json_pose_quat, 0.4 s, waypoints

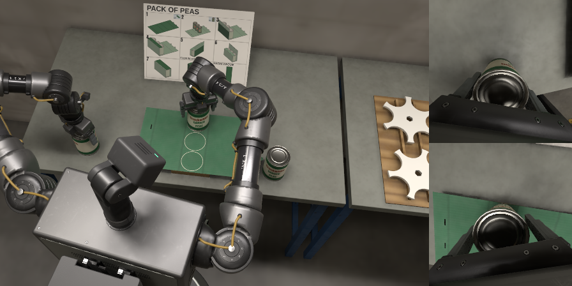R 618 -12 963, 15 9 -98, 52 -85 0, 102. L 414 348 936, 6 -2 -100, -31 -95 0, 82. Base. Camera -238 -262 2227, 50 10 -86, 27 -96 4
{"right": {"position": [0.618, -0.012, 0.963], "rotation": [0.022, -0.958, -0.272, -0.084], "gripper": 0.102}, "left": {"position": [0.414, 0.348, 0.936], "rotation": [0.006, 0.987, -0.159, 0.033], "gripper": 0.082}, "base": [0.000, 0.000, 0.000]}

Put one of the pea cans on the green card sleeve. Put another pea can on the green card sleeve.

{"right": {"position": [0.617, -0.014, 0.988], "gripper": 0.110}, "left": {"position": [0.414, 0.349, 0.937], "gripper": 0.061}}
